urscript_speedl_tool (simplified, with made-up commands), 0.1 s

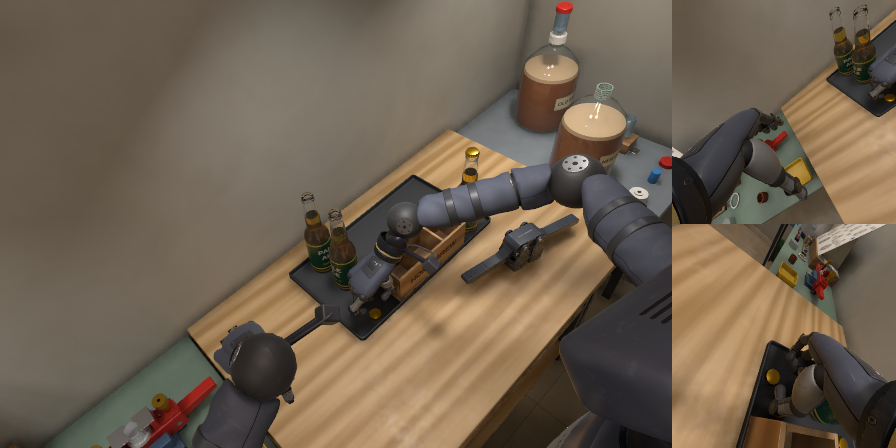R -35 907 566, 0 100 0, -84 0 -54, 25, tips 16 19 106, 16 75 108, 6 44 74, -10 40 66, -21 39 60. L -198 686 331, 0 100 0, 61 0 -79, 96, tips 15 12 123, 21 -106 124, 4 -106 125, -13 -107 122, -28 -104 102. Camera 944, -10 74 67, 99 13 0

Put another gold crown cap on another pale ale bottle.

right: speedl(in_tool([-0.001, -0.002, 0.017, 0.00, 0.00, 0.00]), a=5)
right: rq_move(188)
right: set_thumb([0.000, 0.000, 0.000])
right: set_index([0.000, 0.000, 0.000])
right: set_middle([0.000, 0.000, 0.000])
right: set_ring([0.000, 0.000, 0.000])
right: set_little([0.000, 0.000, 0.000])
left: speedl(in_tool([0.000, 0.000, 0.000, 0.00, 0.00, 0.00]), a=5)
left: rq_move(0)
left: set_thumb([0.000, 0.000, 0.000])
left: set_index([0.000, 0.000, 0.000])
left: set_middle([0.000, 0.000, 0.000])
left: set_ring([0.000, 0.000, 0.000])
left: set_little([0.000, 0.000, 0.000])
